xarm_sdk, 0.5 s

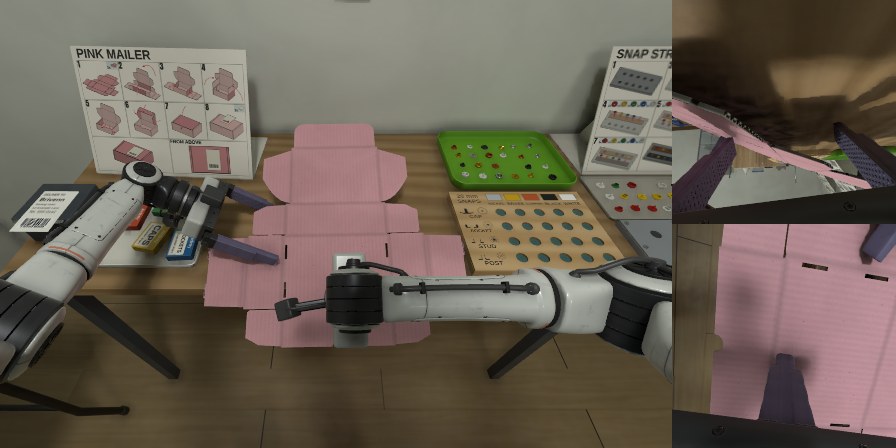R 437 -18 806, 47 1 -88, 88 1 47, 0. L 571 129 836, -2 -85 -53, 100 2 -7, 124. Base. Head 0 49. Camera 148 0 1350, 66 0 -75, 0 -100 0
right.set_servo_cartesian([437.0, -18.1, 806.4, 151.9, 0.0, 91.0])
right.set_gripper_position(0)
left.set_servo_cartesian([571.3, 129.4, 835.6, -172.0, 57.7, 98.1])
left.set_gripper_position(823)
base.move(0.0, 0.0, 0.0)
head.move(0.0, 48.8)

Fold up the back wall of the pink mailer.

right.set_servo_cartesian([439.6, -17.6, 822.3, 152.1, 0.0, 91.0])
right.set_gripper_position(3)
left.set_servo_cartesian([570.4, 102.1, 851.6, -172.0, 57.6, 98.1])
base.move(0.1, 0.0, 0.0)
